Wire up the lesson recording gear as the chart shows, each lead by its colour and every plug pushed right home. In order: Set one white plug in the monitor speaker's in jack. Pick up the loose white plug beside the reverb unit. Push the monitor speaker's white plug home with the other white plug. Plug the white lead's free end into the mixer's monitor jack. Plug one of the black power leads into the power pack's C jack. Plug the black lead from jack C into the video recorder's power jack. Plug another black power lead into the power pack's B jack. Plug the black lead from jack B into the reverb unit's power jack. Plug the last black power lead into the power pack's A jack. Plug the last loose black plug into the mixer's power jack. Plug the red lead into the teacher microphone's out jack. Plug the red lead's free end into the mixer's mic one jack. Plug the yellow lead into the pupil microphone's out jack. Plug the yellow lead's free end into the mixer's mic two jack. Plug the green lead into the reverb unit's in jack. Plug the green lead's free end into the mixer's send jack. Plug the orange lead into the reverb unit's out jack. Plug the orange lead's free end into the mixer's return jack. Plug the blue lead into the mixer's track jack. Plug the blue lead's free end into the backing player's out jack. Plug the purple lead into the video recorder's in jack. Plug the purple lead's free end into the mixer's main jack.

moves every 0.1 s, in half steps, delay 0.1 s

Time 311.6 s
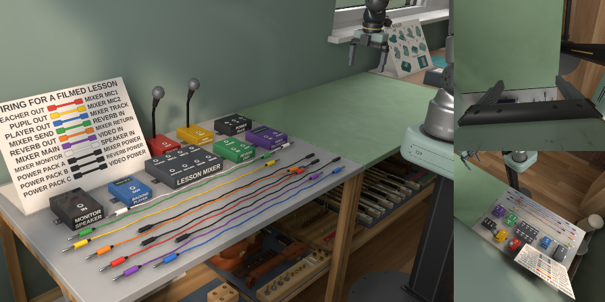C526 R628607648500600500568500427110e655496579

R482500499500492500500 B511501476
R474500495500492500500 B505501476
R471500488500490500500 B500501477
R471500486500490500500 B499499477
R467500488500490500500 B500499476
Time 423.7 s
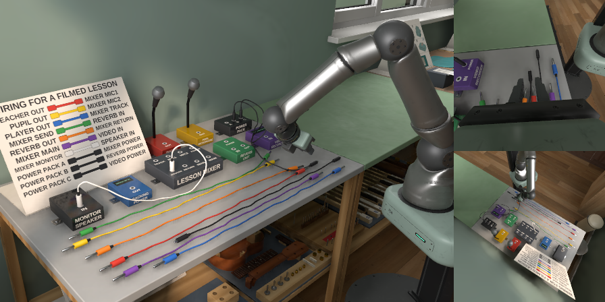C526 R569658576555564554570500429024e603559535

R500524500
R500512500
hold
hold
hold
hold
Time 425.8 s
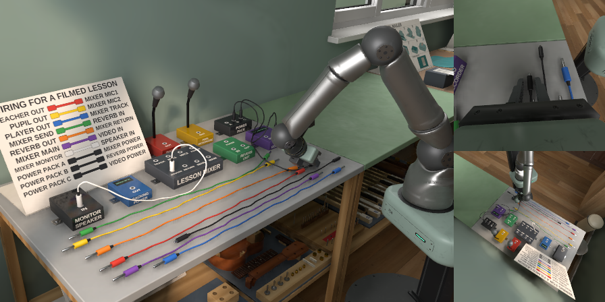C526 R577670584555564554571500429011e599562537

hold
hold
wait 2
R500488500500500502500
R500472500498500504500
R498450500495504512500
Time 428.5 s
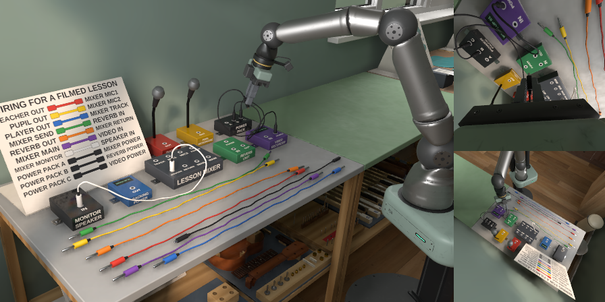C526 R515627604466594503521511403011e611555558

R447556517486512533500
R465570510486512533500
R480578503486512531500
R492578500489510523500
R498576498493508516500
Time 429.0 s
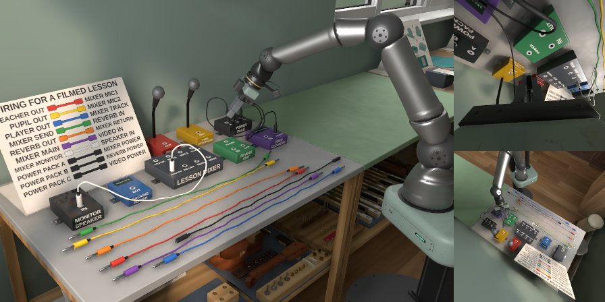C526 R504644608440580497508502400011e609559568

R502560498495504510500
R502538498
R500520498
hold
hold
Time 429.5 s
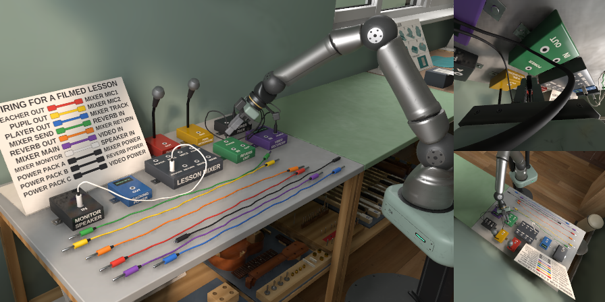C526 R504655608436576497505500400011e608561573

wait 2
R502502500
R502506500
R500508500
R500510500
R500512500
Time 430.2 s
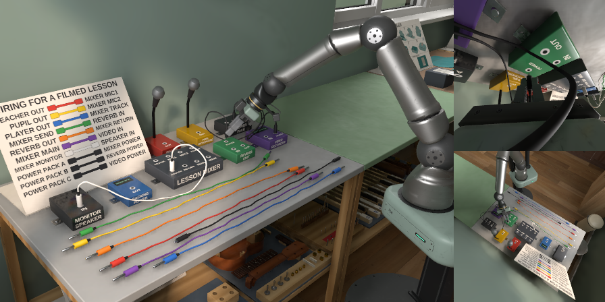C526 R504656608436576496505500400011e608561574

R500512500
R500512502
R500514500
R500516500
R500518500
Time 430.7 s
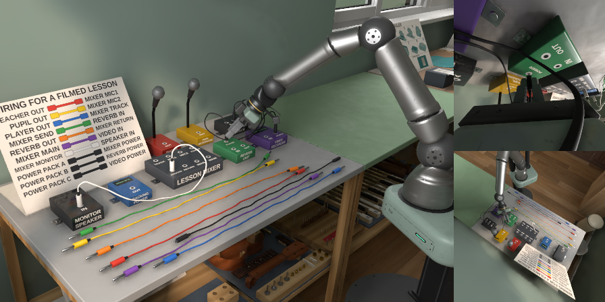C526 R504659608435576496505500400011e608562575

R500520500
R500524500
R500528500
R502524500
R500530500
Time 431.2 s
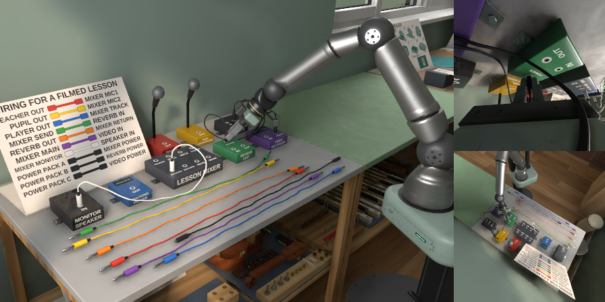C526 R504660608434575497505500400011e608563577

R500534500
R498502500500500498500
R500502500
hold
hold
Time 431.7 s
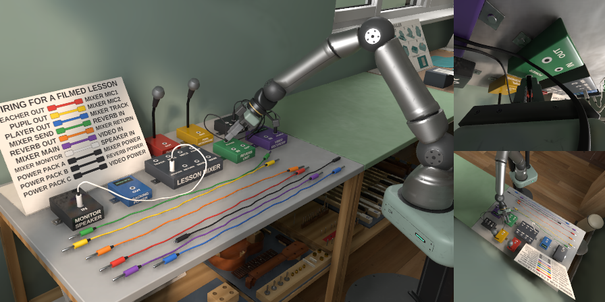C526 R504660608434575497505500400011e608563577

hold
hold
R502502502500500498513
R502502502500500496500
hold
hold
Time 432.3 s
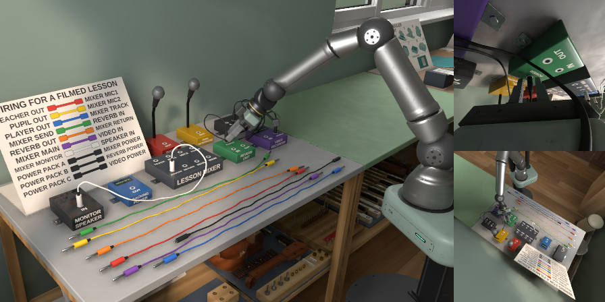C526 R504661608435576497505500400024e607563576

R502498500
R506492498
R514484501
R522468501
R528454501
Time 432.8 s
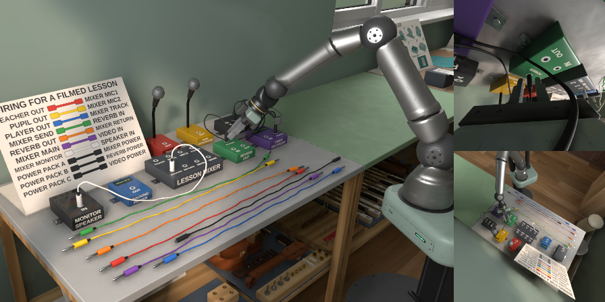C526 R507657608435576497505500400024e610560574

R526452499
R520462501
R510478501
hold
hold
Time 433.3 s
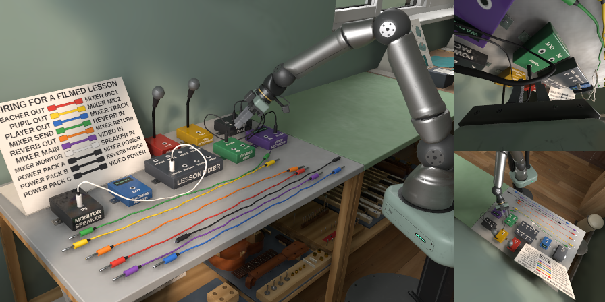C526 R512648608435576497505500400024e616556570

hold
R500490500498502500500
R500476500
R500458498494506498500
R500446496486514493500
R499440484482518491500
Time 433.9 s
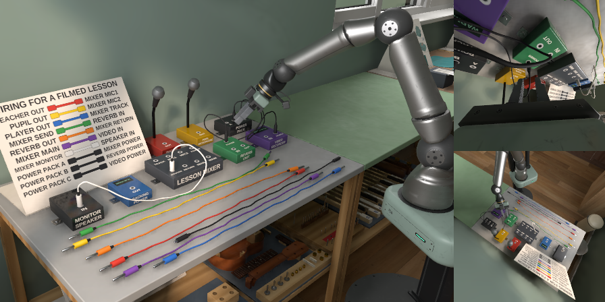C526 R512643608436577496503498400024e617555568

R495442474478522491500
R490456457476524491500
R489470445474524491500
R485484437475526489500
R485492433477526489500
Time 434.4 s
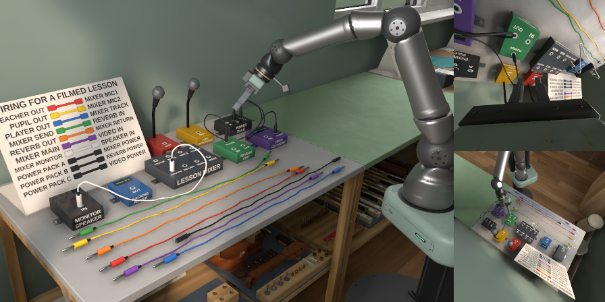C526 R510629597443581492479476405024e618552558

R484498429476524491500
R486500429474524491500
R484502429475524489500
R484500429475524489500
R484502431476524491500
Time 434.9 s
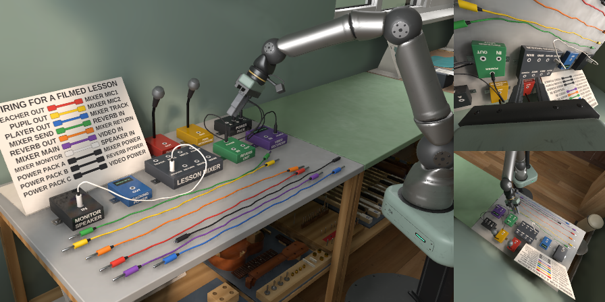C526 R506629577449585486454459421024e615552552

R486502429476526491500
R486500427475526489500
R484500429475524489500
R484500429476524491500
R484498429476524491500
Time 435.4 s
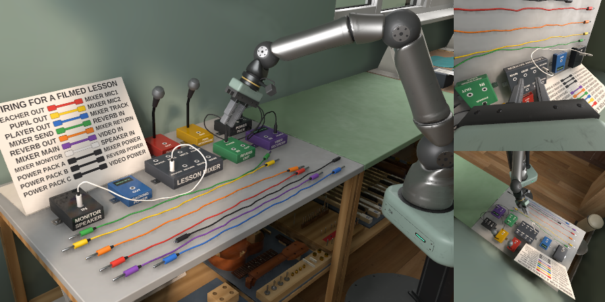C526 R502629558453586478433449446024e612553546

R484498429474524491500
R484502429474524491500
R484500429474524491500
R484498429476524491500
R484498429476524491500
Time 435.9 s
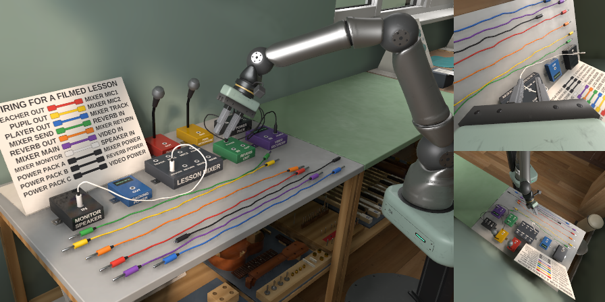C526 R498629540455584469420447473024e610555542

R484500429475524489500
R482500431475524489500
R482498429476524491500
R484498429476526491500
R484500429474526491500
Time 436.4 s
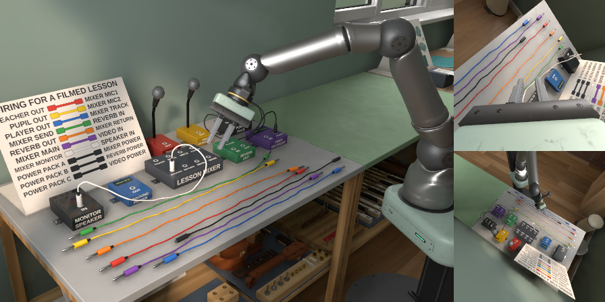C526 R493629518455580460411454508024e606557535

R484502429474524491500
R484506431476524491500
R484514431476524491500
R483522435474524491500
R485534443474524491500
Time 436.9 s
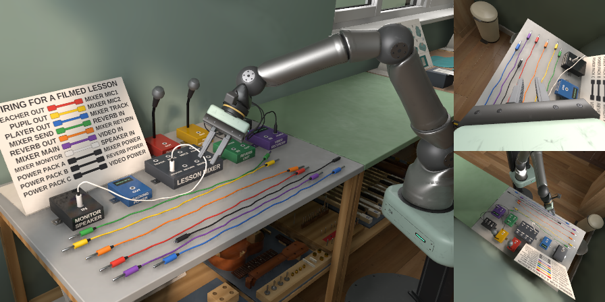C526 R488631499452574453413469538024e602561530

R487542449476524491500
R490552459476526491500
R492560470474526491500
R493564482476524491500
R497566488478520491500
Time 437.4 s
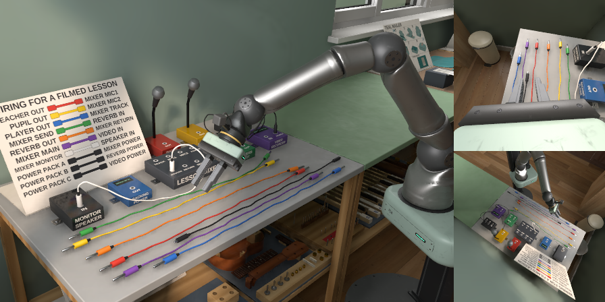C526 R485645487447568448424489563024e596566528

R498564494482516493500
R498560498488512495500e476520507
R500548500
R500530498
R500514502
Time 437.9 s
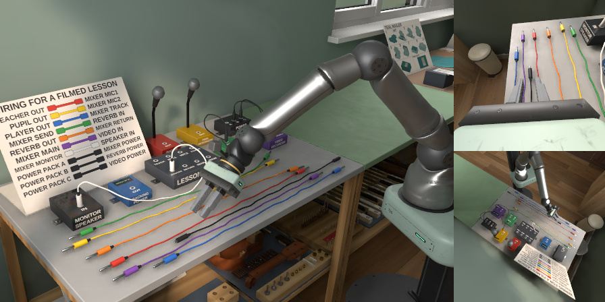C526 R485660486445564447431500572024e590571530

hold
hold
hold
hold
R490502491
R481506483
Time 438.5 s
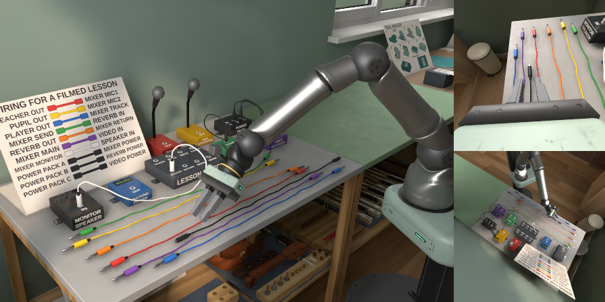C526 R484661485445564447431500572024e589571530

R471514472500502500500
R466516470
R469522472
R479526481500500500492
R487522487
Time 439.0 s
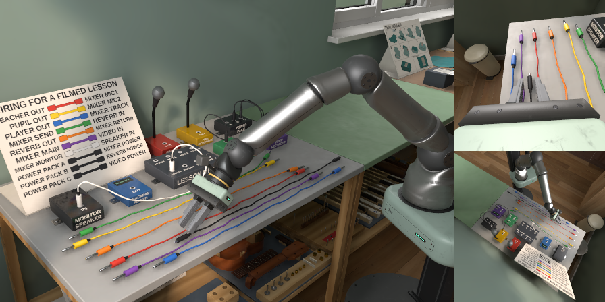C526 R477666478445565447431500573018e583579525

R494516494
R498508498
R498506500
R498504502
R500506502
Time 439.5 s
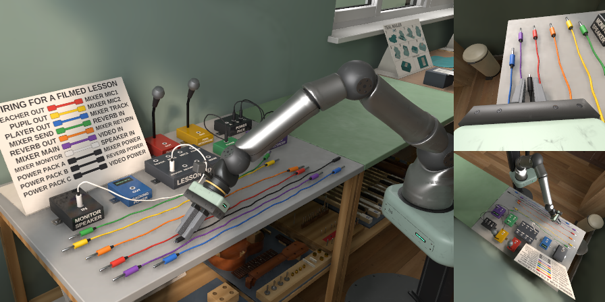C526 R476669478445565447431500573016e582581525

R500508502
R500510500
hold
hold
hold
R500506500500502500484
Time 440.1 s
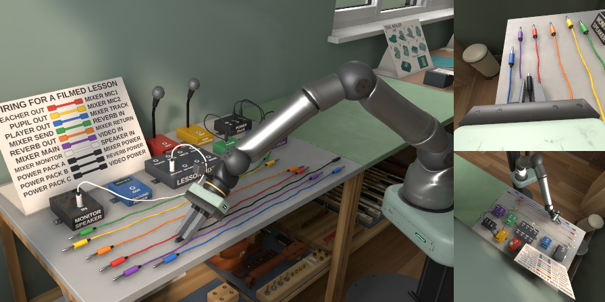C526 R476670478445564447431500573016e581582525

hold
R498506500502500500500
hold
hold
hold
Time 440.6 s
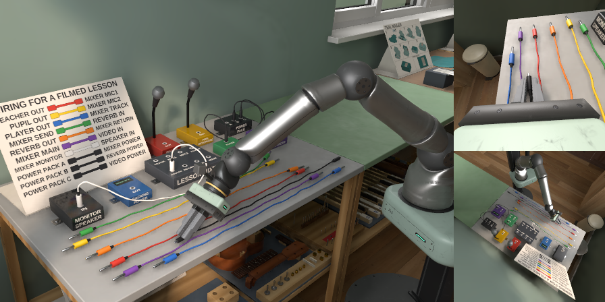C526 R476670478444564447431500573011e581582525

R498492502502500500500
R498472502504498498500
R500442500508496498500
R504418502514492497500
R503406510518490495500
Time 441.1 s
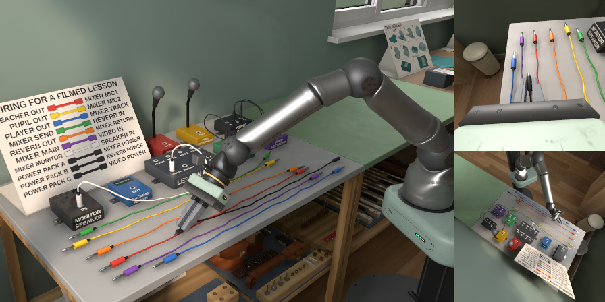C526 R476658478447568449429497570011e586577521

R505406518522488493500
R506408530522488493500
R510412543522488493500
R513424559522488493500
R514436573522488493500
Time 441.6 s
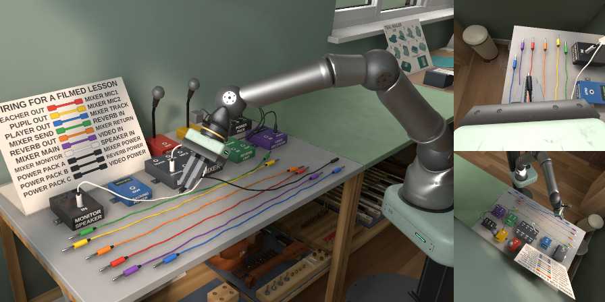C526 R478634488457581460421487560011e593572518

R515450587522488495500
R517466593522488493500
R519480599522488493500
R519492603522486493500
R521498603522486493500
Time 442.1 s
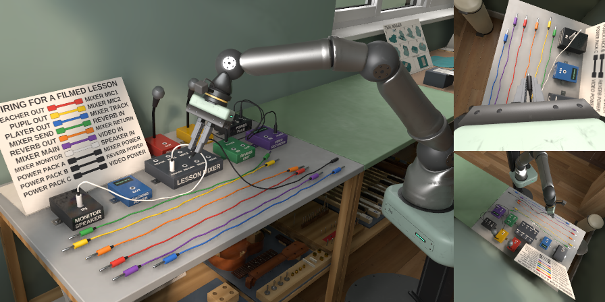C526 R483626514465590473414480546011e594568525

R521500605522488493500
R521500605522488493500
R519502605524488493500
R519502605524488495500
R520502607522488495500e495502518
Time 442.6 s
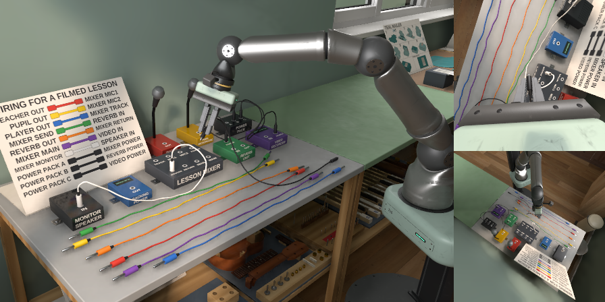C526 R488626544472596490408476531011e593567532

R521500605522488493500e493504518
R519500605522488493500
R518500607522488493500
R519502605522488493500
R519500605524488493500
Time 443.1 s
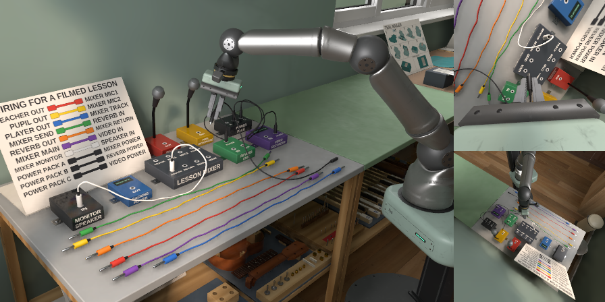C526 R493626573478597508404477515011e591568539

R519498605524488495500
R519500605522488495500
R519500605522488493500
R518500607524488493500
R518498607524488495500
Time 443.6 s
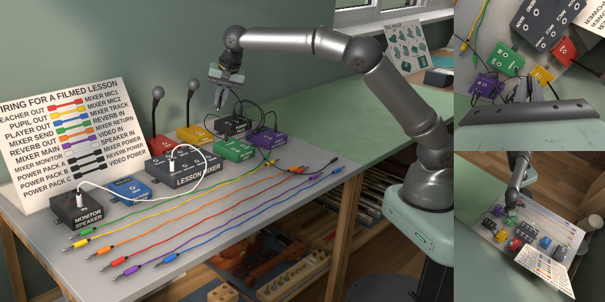C526 R498626603482595527402481498011e589570546

R519498605522488495500
R519498603522488493500
R517500605522488493500
R517504603522488495500
R517520597524488495500
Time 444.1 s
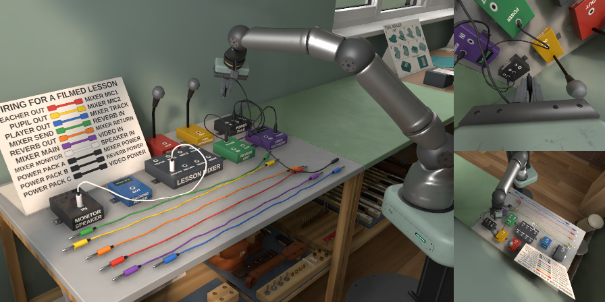C526 R503626632482588544402489483011e587573555

R514538583524488495500
R509562563522488495500
R506580540522488495500
R503590518518490495500
R500586504514492497500
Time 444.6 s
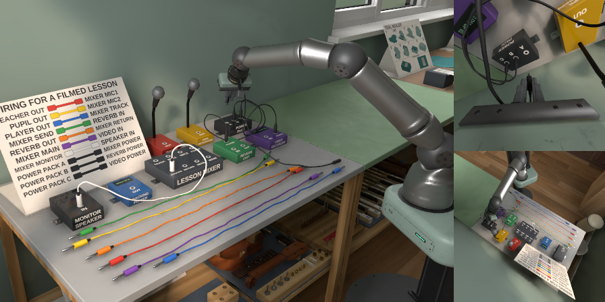C526 R505643647481578559404498471011e583578555

R500568500508496498500
R500544498
R500520500
R500506500500500500500
hold
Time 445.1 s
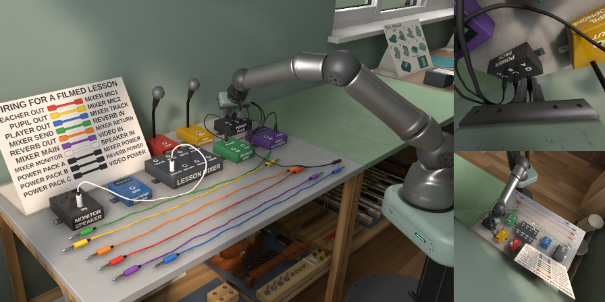C526 R505654647480576562405500469011e580582553

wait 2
R500502500
R500506500
R502510500
R502512498
R500512498
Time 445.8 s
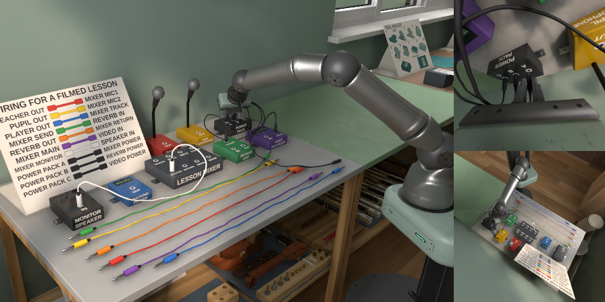C526 R505656647480576562405500469011e580582553

R500510500
R502510500
R502514500
R502516500
R502520500
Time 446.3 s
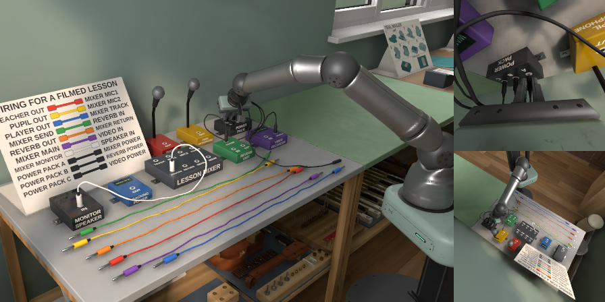C526 R505658647479576562405499469011e579583552

R502522500
R502524500
R502524502
R502526500
R502530500
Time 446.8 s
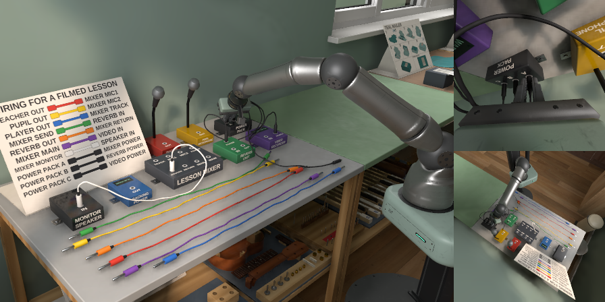C526 R505659647479575563405499469011e578584552

R502536500
R502540500
R498504502500500500500
hold
hold
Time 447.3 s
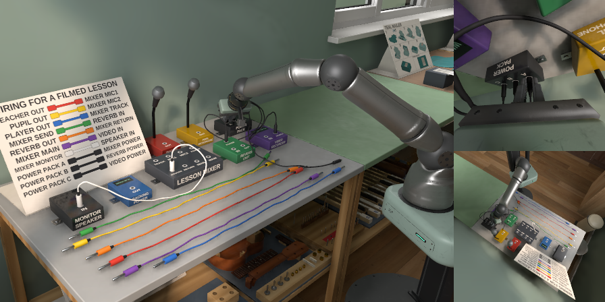C526 R505660647479574564405499469011e578584551

hold
hold
hold
R498498500500500500513
hold
hold
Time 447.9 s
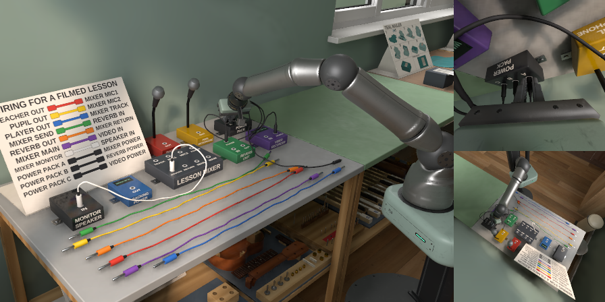C526 R505659647479574563405499469024e578584551

R502496496
R505488490
R505472480
R507458472
R509452472
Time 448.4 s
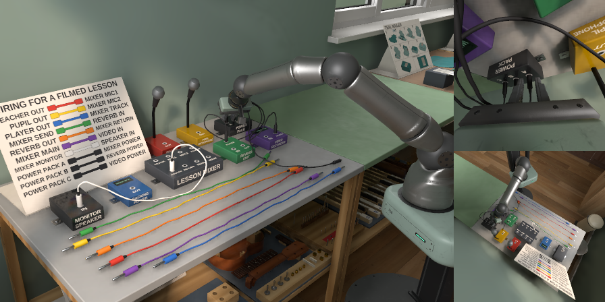C526 R505655644479574563405499469024e581580548

R509458478
R505472486
hold
hold
hold
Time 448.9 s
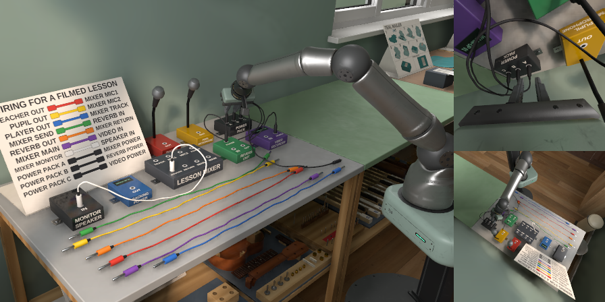C526 R507647640479574563405499469024e584576545

R500498500
R500490500
R500478498500498498500
R502460496498492492500
R506446494495488486500
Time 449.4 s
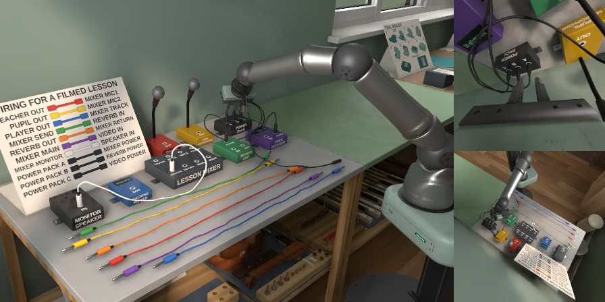C526 R507642640479575563406502467024e586574546

R515444489493484480500
R523448481493480474500
R536458470491478472500
R546472464489478471500
R552488459491476472500
